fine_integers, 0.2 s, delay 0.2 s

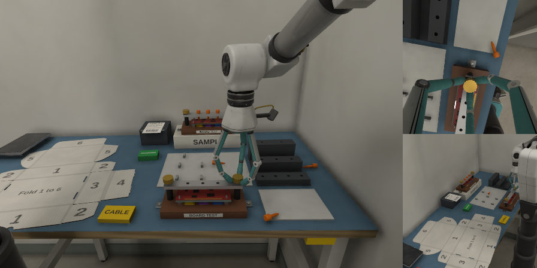R 282 -467 84, 0 0 -100, -96 27 0, 22, tips 0 -17 199, 15 9 199, -15 9 199. Base. Camera -218 -435 435, 91 11 -41, 10 -99 -4
28243,-46719,8366,18937,-25032,-45,2222,0,-1689,19880,1529,941,19918,-1520,905,19881,0,0,0

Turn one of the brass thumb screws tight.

28263,-46758,8437,3635,-31151,22,739,0,-991,19715,543,348,19527,-614,320,19583,-3,7,1
